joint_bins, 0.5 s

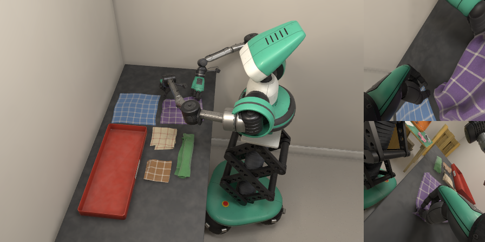R joints 64 69 -78 109 113 -57 -78, 393 -181 869, 9 8 -99, -21 98 6, 0, tips 15 38 124, 16 57 125, 6 44 68, -10 41 60, -22 40 55. L joints 82 1 -89 55 77 -48 -27, 595 -125 887, 26 16 -95, -24 97 9, 2, tips 15 -34 124, 16 -59 126, 6 -44 74, -10 -41 64, -22 -39 59. Torso joints 277. Base. Camera 15 1218 2229, 22 -64 -74, -94 -33 0

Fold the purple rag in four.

132 128 127 130 119 124 135 27 128 126 129 128 130 128 128 129 131 128 128 130 128 128 129 143 160 123 183 106 122 212 30 128 130 128 128 126 128 128 128 128 128 129 130 128 128 128 128 128 128 128
